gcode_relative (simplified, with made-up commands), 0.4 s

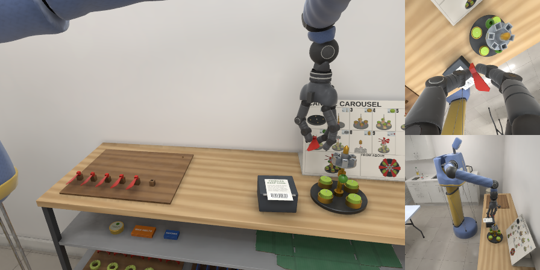R 800 -620 236, -4 0 -100, -40 -92 2, 25, tips 0 -13 177, 15 15 177, -15 54 178. Base. Camera -92 -703 638, 80 43 -41, 45 -89 -5

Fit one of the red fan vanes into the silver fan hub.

G91 G1 X8.4 Y-83.4 Z2.0 A0.1 B2.3 C0.7 S23.2
